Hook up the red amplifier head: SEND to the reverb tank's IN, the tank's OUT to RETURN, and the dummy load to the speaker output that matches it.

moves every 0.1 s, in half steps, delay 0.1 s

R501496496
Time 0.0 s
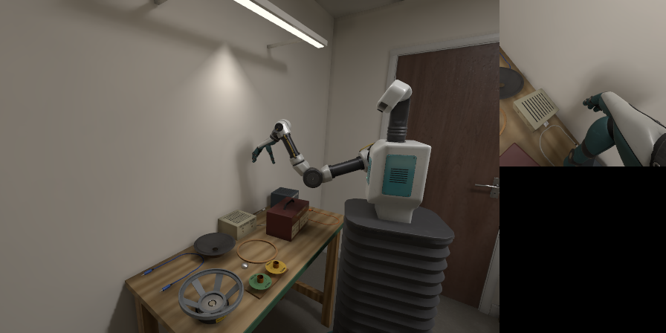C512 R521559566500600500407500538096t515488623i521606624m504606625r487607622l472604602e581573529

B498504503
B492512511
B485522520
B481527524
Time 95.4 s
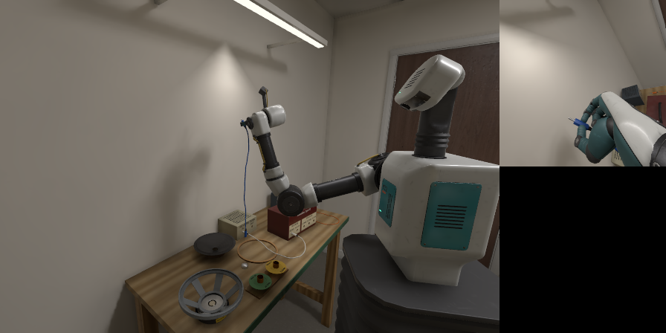C512 R494507503416526548550501587000t518535606i519555608m506545563r490543556l478542551e538571443

hold
hold
hold
hold
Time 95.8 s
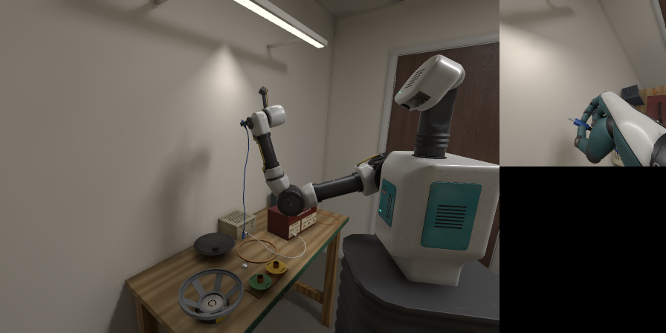C512 R494507503416526548550501587000t518535606i519555608m506545563r490543556l478542551e538571443

hold
hold
hold
hold
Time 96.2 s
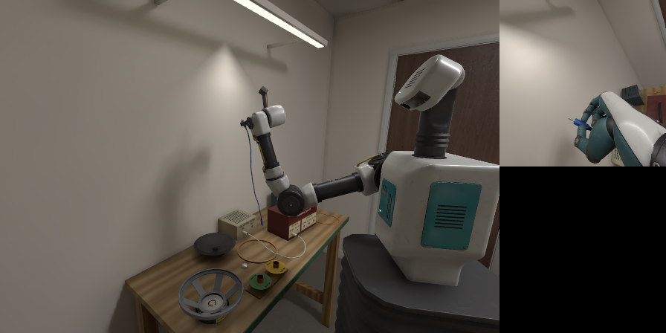C512 R494507503416526548550501587000t518535606i519555608m506545563r490543556l478542551e538571443

hold
hold
hold
hold
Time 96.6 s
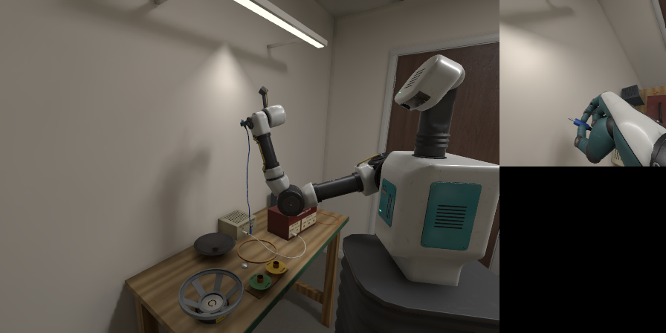C512 R494507503416526548550501587000t518535606i519555608m506545563r490543556l478542551e538571443

hold
hold
hold
hold
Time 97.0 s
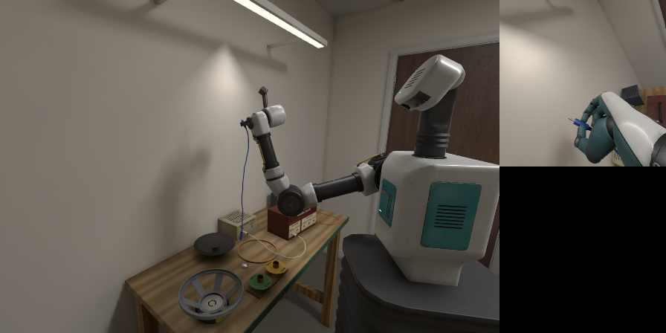C512 R494507503416526548550501587000t518535606i519555608m506545563r490543556l478542551e538571443

hold
hold
hold
hold
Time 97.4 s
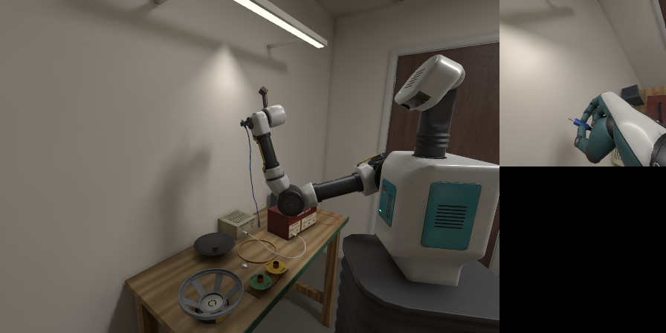C512 R494507503416526548550501587000t518535606i519555608m506545563r490543556l478542551e538571443

hold
hold
hold
hold
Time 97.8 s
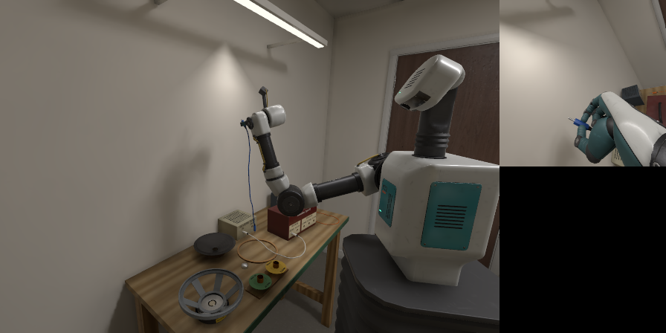C512 R494507503416526548550501587000t518535606i519555608m506545563r490543556l478542551e538571443

hold
hold
hold
hold
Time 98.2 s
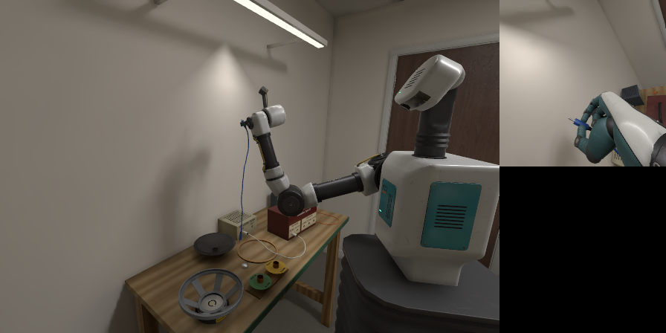C512 R494507503416526548550501587000t518535606i519555608m506545563r490543556l478542551e538571443

hold
hold
hold
hold
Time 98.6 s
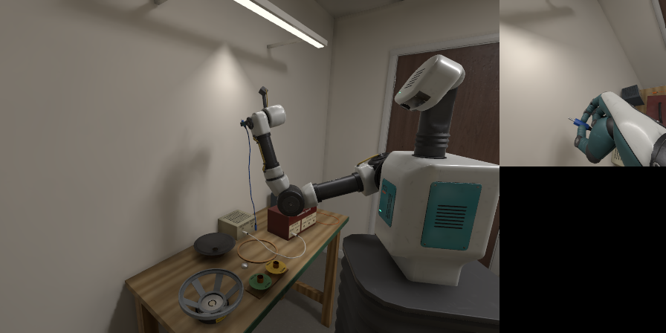C512 R494507503416526548550501587000t518535606i519555608m506545563r490543556l478542551e538571443

hold
hold
hold
hold
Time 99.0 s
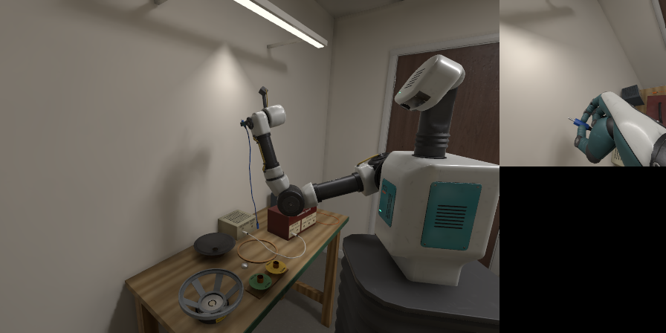C512 R494507503416526548550501587000t518535606i519555608m506545563r490543556l478542551e538571443

hold
hold
hold
hold
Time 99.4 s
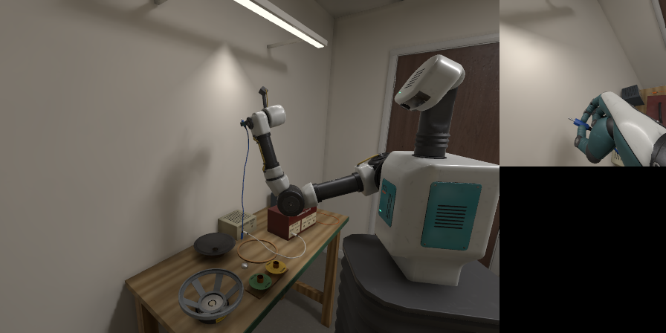C512 R494507503416526548550501587000t518535606i519555608m506545563r490543556l478542551e538571443

hold
hold
hold
hold
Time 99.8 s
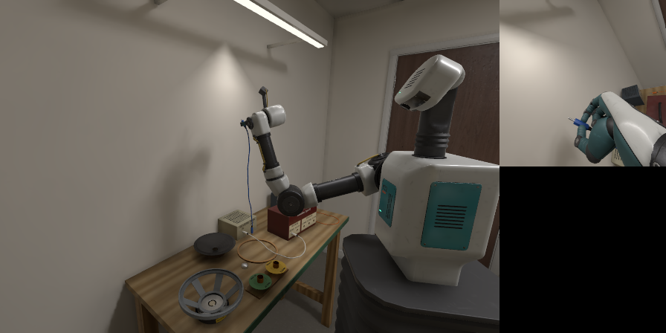C512 R494507503416526548550501587000t518535606i519555608m506545563r490543556l478542551e538571443

hold
hold
hold
hold
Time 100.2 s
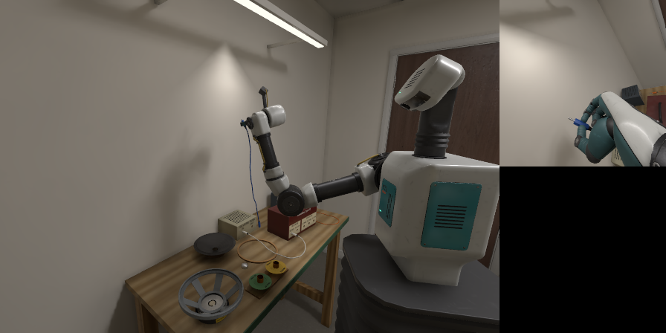C512 R494507503416526548550501587000t518535606i519555608m506545563r490543556l478542551e538571443

hold
hold
hold
hold
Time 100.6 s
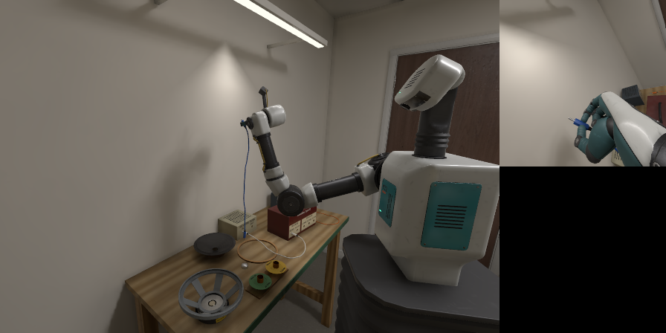C512 R494507503416526548550501587000t518535606i519555608m506545563r490543556l478542551e538571443

hold
hold
hold
hold
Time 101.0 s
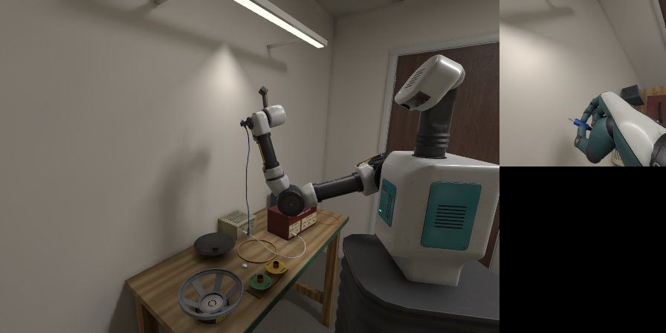C512 R494507503416526548550501587000t518535606i519555608m506545563r490543556l478542551e538571443

hold
hold
hold
hold
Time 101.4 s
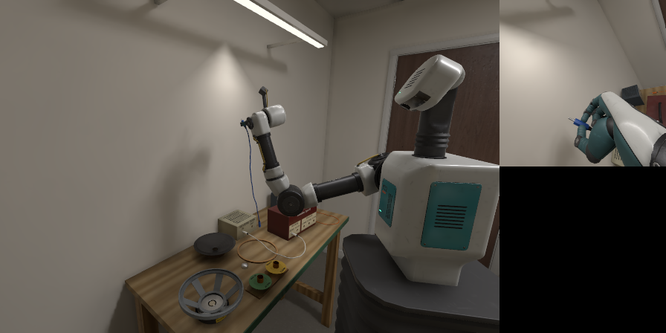C512 R494507503416526548550501587000t518535606i519555608m506545563r490543556l478542551e538571443

hold
hold
hold
hold
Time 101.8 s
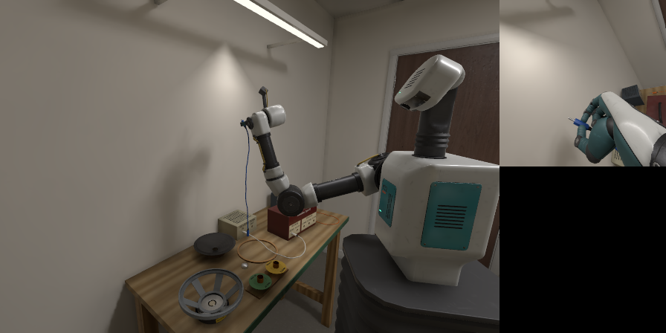C512 R494507503416526548550501587000t518535606i519555608m506545563r490543556l478542551e538571443

hold
hold
hold
hold
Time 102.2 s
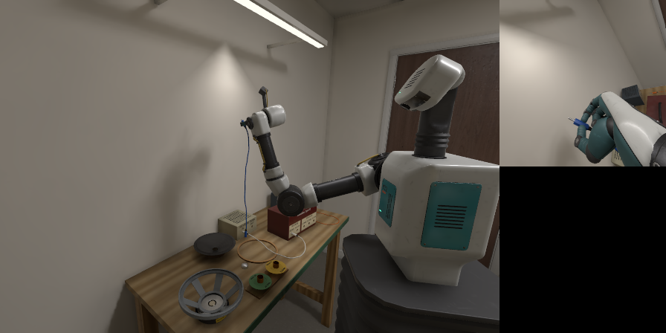C512 R494507503416526548550501587000t518535606i519555608m506545563r490543556l478542551e538571443

hold
hold
hold
hold
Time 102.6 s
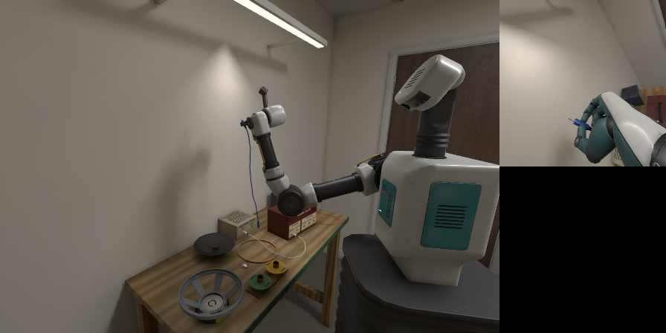C512 R494507503416526548550501587000t518535606i519555608m506545563r490543556l478542551e538571443

hold
hold
hold
hold
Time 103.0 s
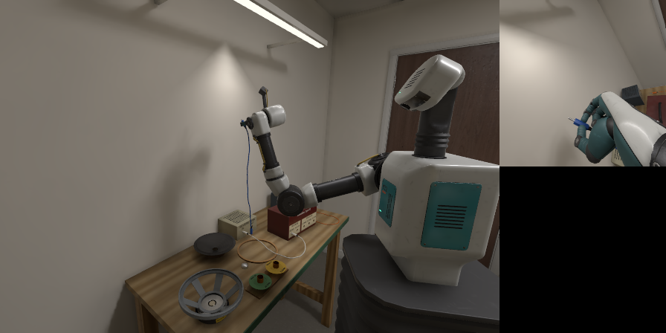C512 R494507503416526548550501587000t518535606i519555608m506545563r490543556l478542551e538571443

hold
hold
hold
hold
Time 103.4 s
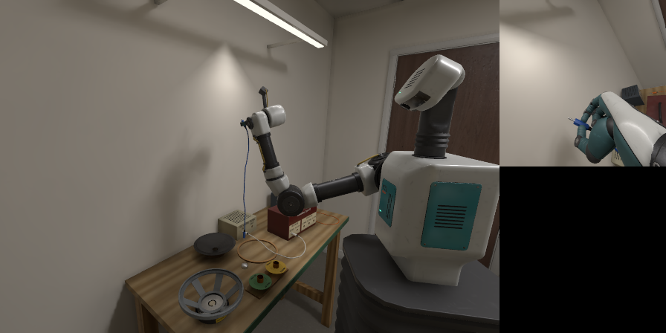C512 R494507503416526548550501587000t518535606i519555608m506545563r490543556l478542551e538571443

hold
hold
hold
hold
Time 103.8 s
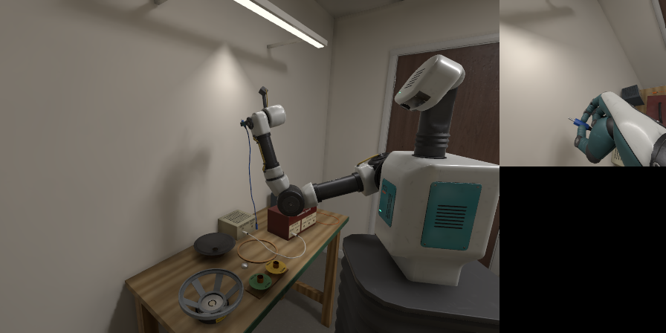C512 R494507503416526548550501587000t518535606i519555608m506545563r490543556l478542551e538571443

hold
hold
hold
hold
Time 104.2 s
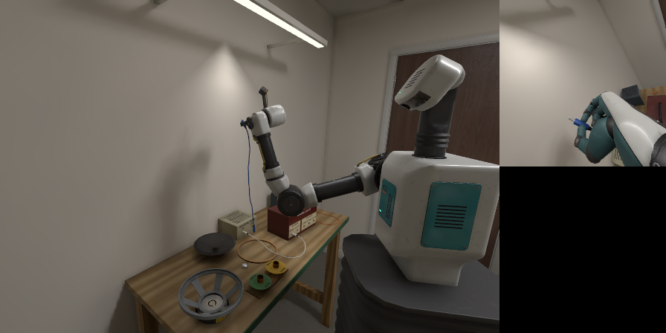C512 R494507503416526548550501587000t518535606i519555608m506545563r490543556l478542551e538571443

hold
hold
hold
hold
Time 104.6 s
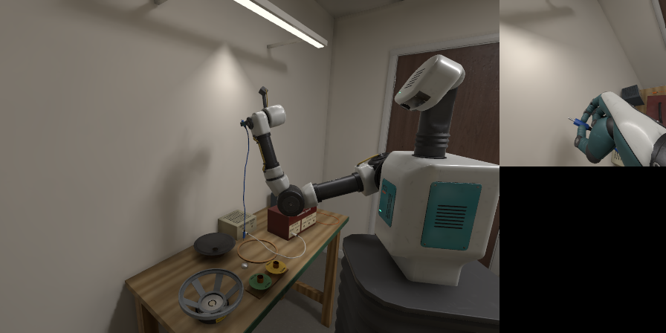C512 R494507503416526548550501587000t518535606i519555608m506545563r490543556l478542551e538571443

hold
R492538504495488496500
R484582510489476494500
R488610511486470491500
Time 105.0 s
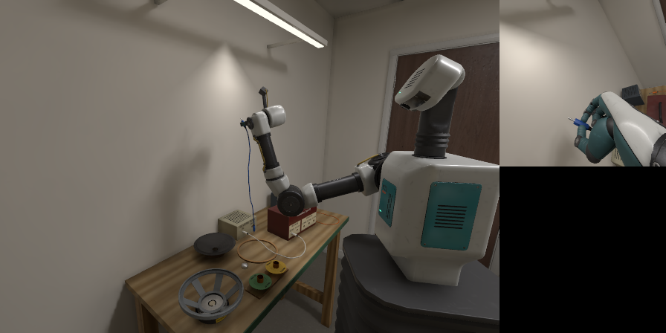C512 R493509503415527545548501588000t518535606i519555608m506545563r490543556l478542551e539572444

R498608506486472491500
R514606496487474489500
R525604487489476488500
R541598478489480488500
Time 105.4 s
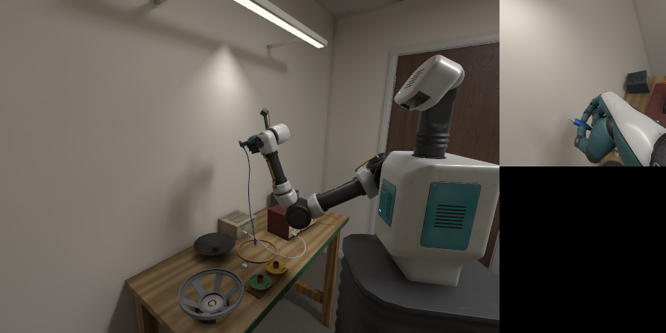C512 R492533504410536525530508595000t518535606i519555608m506545563r490543556l478542551e550588452

R549594472489486488500
R560588471492492487500
R565586475492496487500
R573582482494502486500
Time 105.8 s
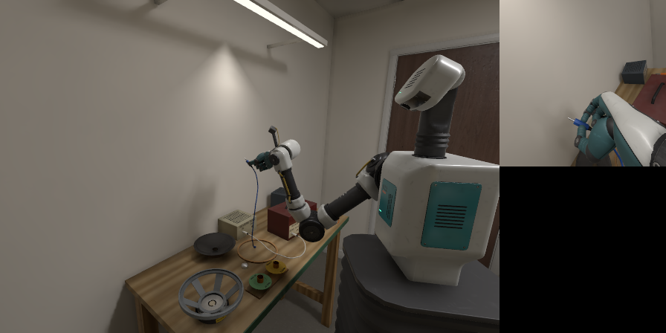C512 R501553499411544512520513597000t518535606i519555608m506545563r490543556l478542551e564603454

R576580487494508486500
R578578494497514484500
R578578498497518482500
R575576503500522481500
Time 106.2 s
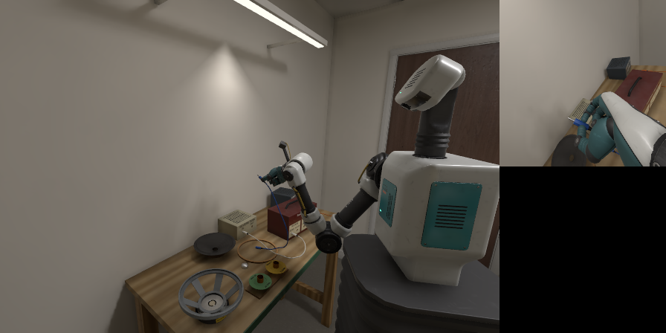C512 R516570497417553514526515595000t518535606i519555608m506545563r490543556l478542551e581614452

R573578507500522481500
R572580511500522481500
R572578513500520481500
R573578513500520479500
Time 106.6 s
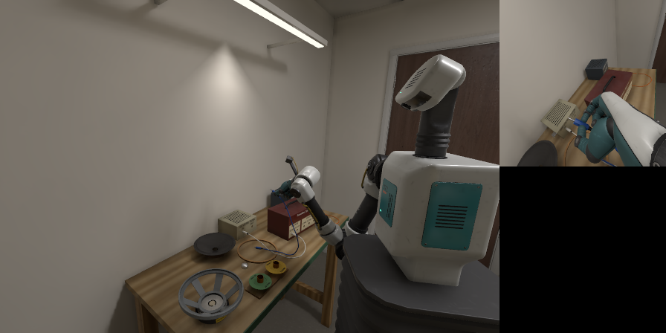C512 R532587499427563526541511590000t518535606i519555608m506545563r490543556l478542551e599620451

R573580513500516479500
R573580515500514479500
R572578517498512480500
R570580518496510480500
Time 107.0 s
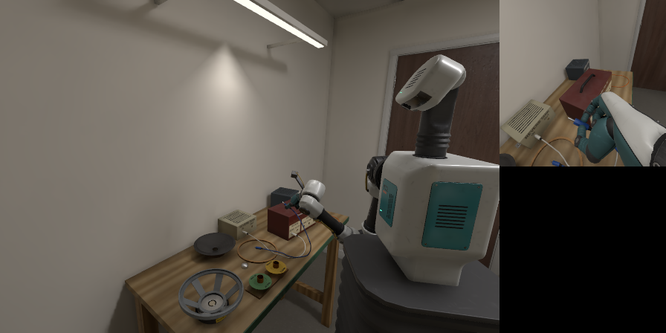C512 R547604502440572534553504585000t518535606i519555608m506545563r490543556l478542551e622621454

R570580518494508479500
R567582522490506478500
R564582523488508477500
R563582527487508477500
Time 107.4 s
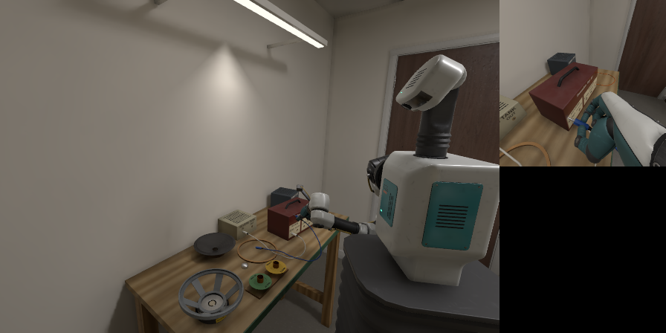C512 R562621506452581533558500582000t518535606i519555608m506545563r490543556l478542551e644612465

R560580528485510476500
R558574529482510477500
R554568528483512480500
R545554523485510482500
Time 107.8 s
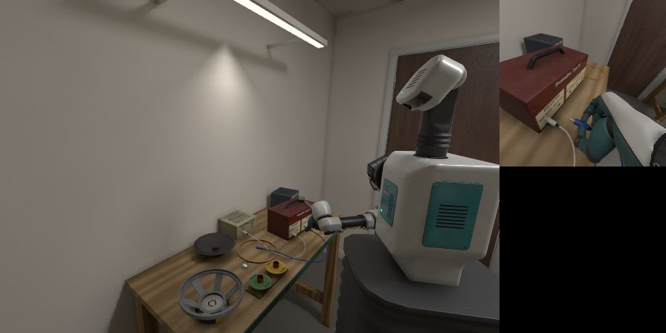C512 R576639512468591527563499578000t518535606i519555608m506545563r490543556l478542551e655597479

R534542517488508486500
R526528511491508489500
R521522507492506491500
R510510503
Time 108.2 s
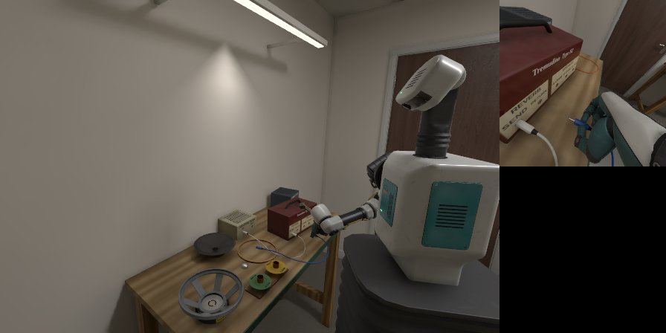C512 R585649516479596520568500573000t518535606i519555608m506545563r490543556l478542551e656588488

hold
Rt501510496i503487490
hold
hold
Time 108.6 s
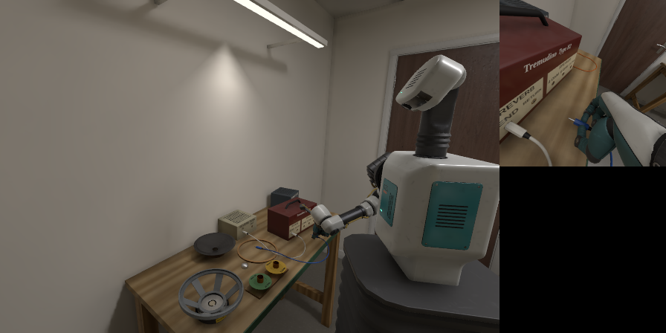C512 R587650517481596519569500573000t518535606i519555608m506545563r490543556l478542551e656585491

R497498497500502500500
R493498502
R475502519500504500500
R457504536502506501500
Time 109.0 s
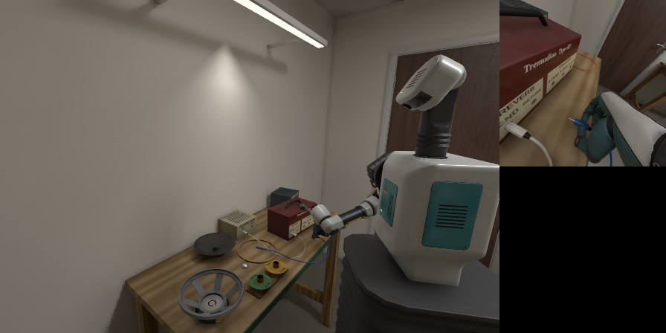C512 R587650517481596519569500572000t518535607i519555608m506545563r490543556l478542551e656585491

R449504540501506503500
R458502533
R467502525
R474500521
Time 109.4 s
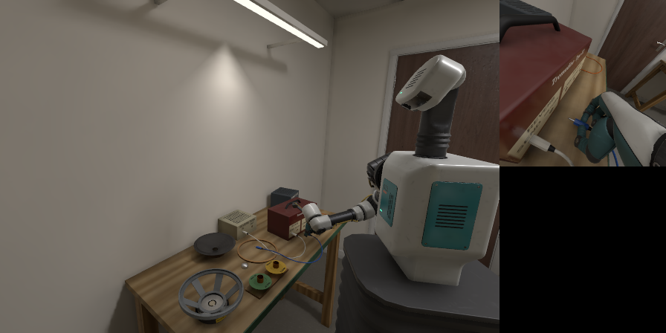C512 R578651525480596520572500570000t518535607i519555608m506545563r490543556l478542551e648593489

R480498517
R486496512
R490498505
hold
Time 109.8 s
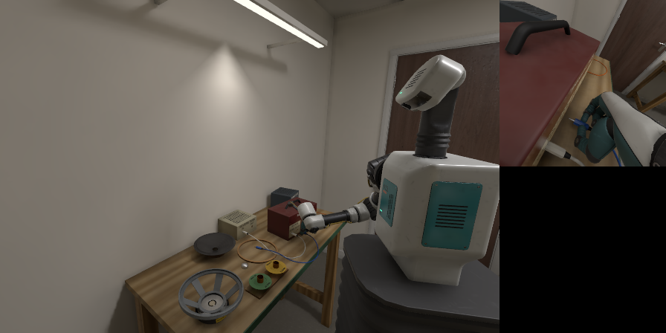C512 R574652529480596520572501570000t518535607i519555608m506545563r490543556l478542551e644596488

hold
hold
hold
Rt501511496
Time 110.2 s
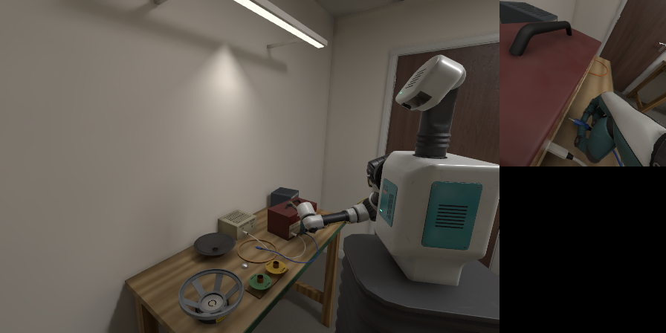C512 R574652529480596520572500570000t518535607i519555608m506545563r490543556l478542551e644597488

R498498499
R496498501
R496498501
hold
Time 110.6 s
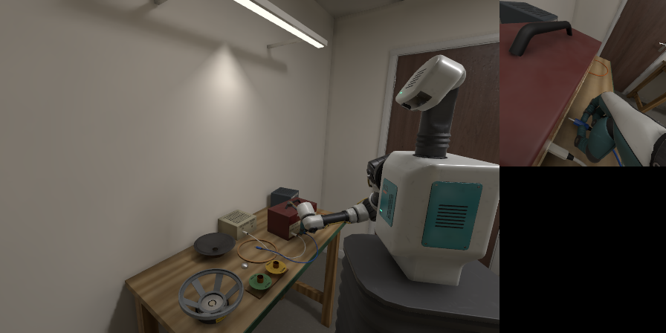C512 R574652530480596520571500570000t518535607i519555608m506545563r490543556l478542551e644597488

R498498499
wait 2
R496496499506496506500
R493494502514490515500
R493496502514490515500
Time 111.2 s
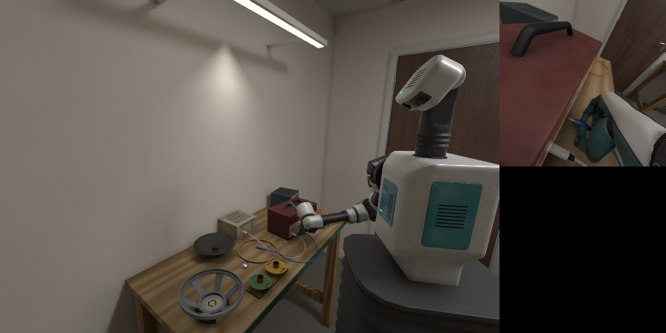C512 R573652530479595521571500570000t518535607i519555608m506545563r490543556l478542551e644597487

R493496502
R492498504
R492498504502500501500
R490496505
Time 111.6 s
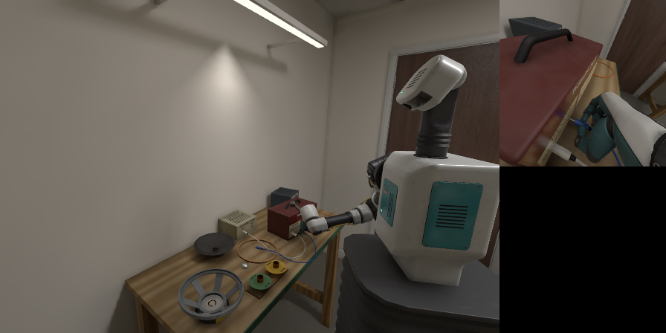C512 R572652531471592526568501573000t517535607i519555608m506545563r490543556l478542551e647596487

R490496505
R490496505
hold
hold
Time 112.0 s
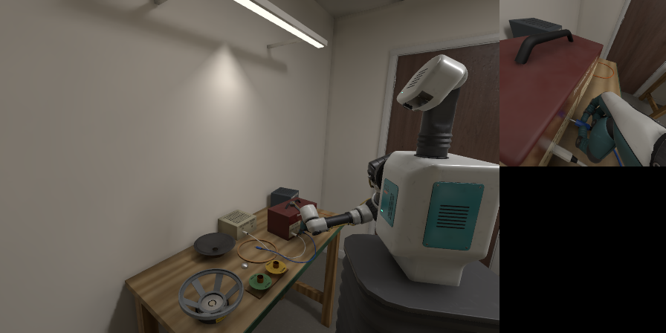C512 R572652531471592526568500573000t516535606i519555608m506545563r490543556l478542551e646596486

hold
hold
hold
hold
R494496500
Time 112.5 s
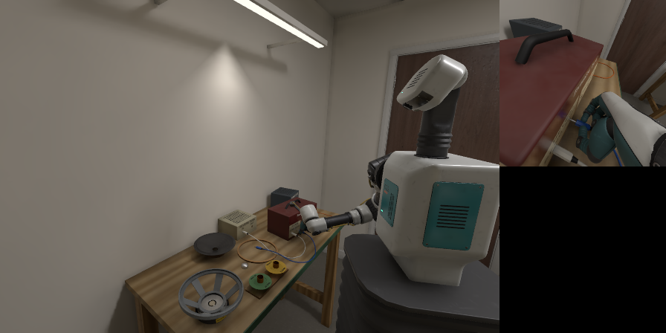C512 R572652532471592526568500573000t515535606i519555608m506545563r490543556l478542551e646597486

R497496497t505511496
R502500494
R504502495
R504502495
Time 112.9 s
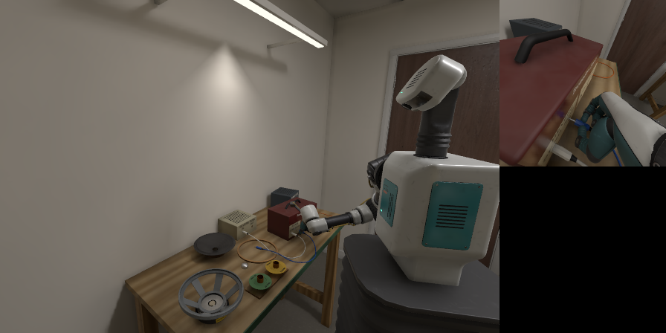C512 R572652531471592526568500574000t517535607i519555608m506545563r490543556l478542551e647596486

hold
hold
hold
hold
R498498499
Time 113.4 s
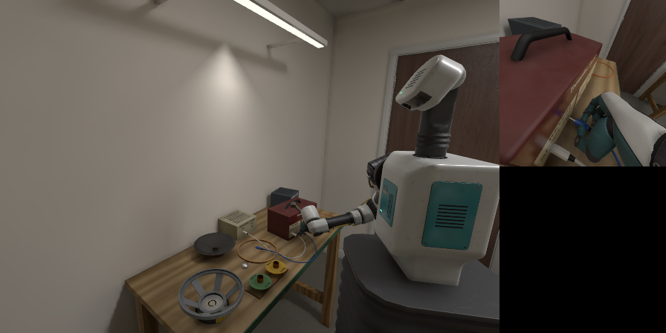C512 R573652531471592526568500574000t518535607i519555608m506545563r490543556l478542551e647596486

R498500499
R498502499
R496502501
R493500502
R492498504
